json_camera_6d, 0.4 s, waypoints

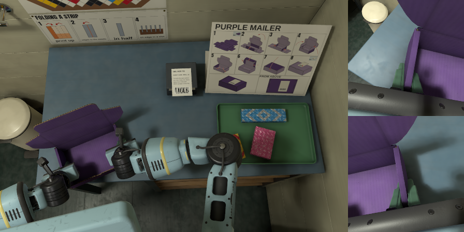R -196 101 1120, -21 -23 95, 92 -38 11, 9. L -404 186 1105, -20 -21 96, 92 -38 11, 9. Base. Camera 1945, -1 -30 -95
{"right": {"position": [-0.196, 0.101, 1.120], "rotation": [-0.339, -0.894, -0.294, 0.918, -0.383, 0.106], "gripper": 0.009}, "left": {"position": [-0.404, 0.186, 1.105], "rotation": [-0.338, -0.901, -0.271, 0.919, -0.378, 0.110], "gripper": 0.009}, "base": [0.000, 0.000, 0.000]}

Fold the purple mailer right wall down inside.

{"right": {"position": [-0.199, 0.107, 1.137], "rotation": [-0.352, -0.890, -0.288, 0.911, -0.397, 0.114], "gripper": 0.008}, "left": {"position": [-0.405, 0.189, 1.116], "rotation": [-0.335, -0.899, -0.282, 0.919, -0.378, 0.113], "gripper": 0.007}, "base": [0.000, 0.000, 0.000]}
